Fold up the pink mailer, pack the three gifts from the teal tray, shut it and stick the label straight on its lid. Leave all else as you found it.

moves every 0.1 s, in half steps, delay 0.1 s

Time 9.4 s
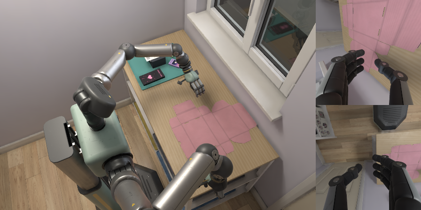C556 R539767323499600500461499592025t500476645i523518647m500518647r477518647e482684273 L542824485541572444461570560024t500524645i523482647m500482647r477482647e439757513

Rt500502500 Lt500498500i500499500m500499500r500499500
Rt500507498i500498499m500498499r500498499 Lt500495499i500501500m500501500r500501500
Rt500501500i500502500m500502500r500502500 Lt500499500i500499500m500499500r500499500
Rt500501500
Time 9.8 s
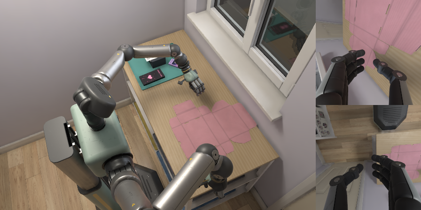C556 R539767323499600500461499592019t500479644i523516646m500516646r477516646e482684273 L543825486544570444457571556019t500520644i523483646m500483646r477483646e437758514

R496498499t500499502 Lt500501501
Rt500499501 L497496498
hold
hold
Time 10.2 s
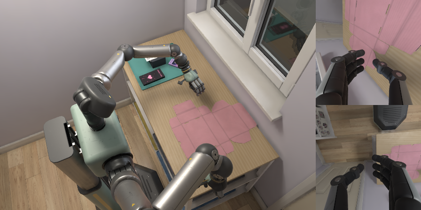C556 R539767323499600500461499592020t500480645i523518646m500518646r477518646e482684273 L543825486544570444457571556020t500520645i523482646m500482646r477482646e437758514

hold
hold
R501498496503502500500
R505498491506504499500
R509498485510508497500
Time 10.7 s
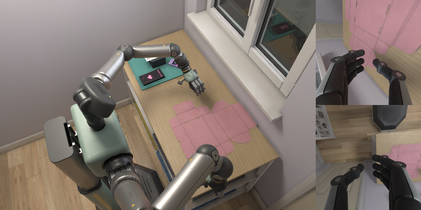C556 R540767322499600502462498592020t500480645i523518646m500518646r477518646e482685272 L543825486544570444457571556020t500520645i523482646m500482646r477482646e437758514

R516500479512512497500
R521502473518514496500e492528468
R525506471522516497500e489536461
R529510469525518497500e494548455
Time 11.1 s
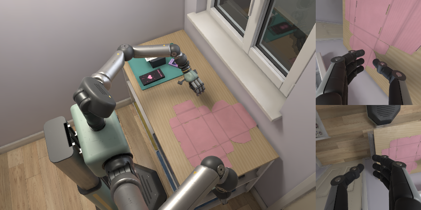C556 R544767318502599513470488595020t500480645i523518646m500518646r477518646e480690266 L543825486544570444457571556020t500520645i523482646m500482646r477482646e437758514

R533516464527520498500e497558452
R535524464530522498500e497568452
R537534468531522499500
R537542475532520502500 L497498500
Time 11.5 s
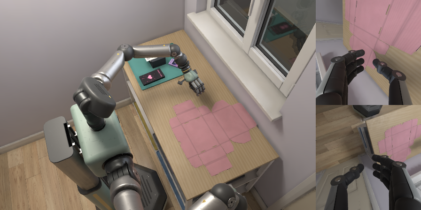C556 R552772312507594534485468593020t500480645i523518646m500518646r477518646e478703255 L543825486544571444457571556020t500520645i523482646m500482646r477482646e437758514

R539552485532518502500
R541562496533518503500e522602472
R543570510532516504500e530608480
R542576527529512508500e539602492
